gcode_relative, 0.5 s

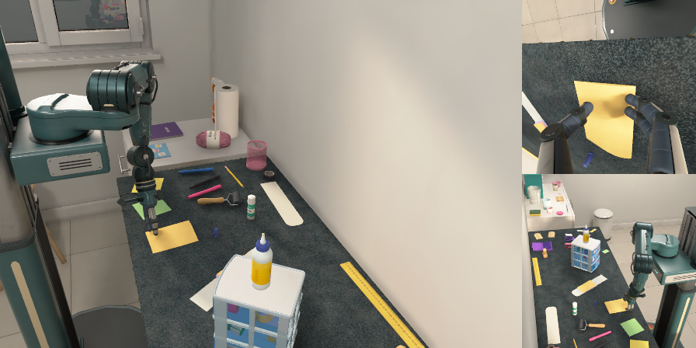R 249 11 28, 2 -39 -92, -4 92 -39, 40, tips 0 -28 122, 10 27 123, -10 27 123. Camera 154 -1012 834, 34 78 -52, 93 -37 4

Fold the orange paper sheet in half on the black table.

G91 G1 X-0.4 Y-0.1 Z-6.3 A0.0 B0.0 C0.0 S40.8
